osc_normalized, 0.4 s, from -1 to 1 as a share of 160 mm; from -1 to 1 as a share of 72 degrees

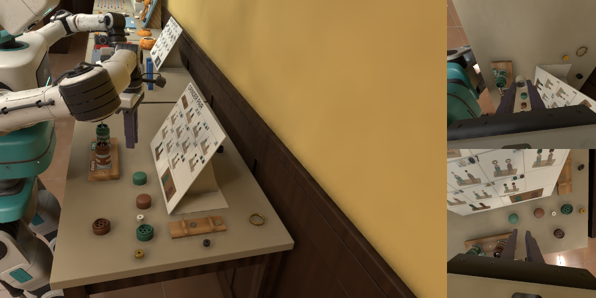R 371 -115 177, 0 0 -100, -34 -94 0, 22. L 364 209 198, 6 -40 -92, 99 13 1, 30. Base. Camera 326 -1001 693, 31 80 -51, 95 -29 11

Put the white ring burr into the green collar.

[0.000, 0.000, 0.000, 0.000, 0.000, 0.000, 0.65, -0.417, -0.412, -0.084, 0.002, -0.004, -0.197, 0.61, 0.000, 0.000, 0.000]
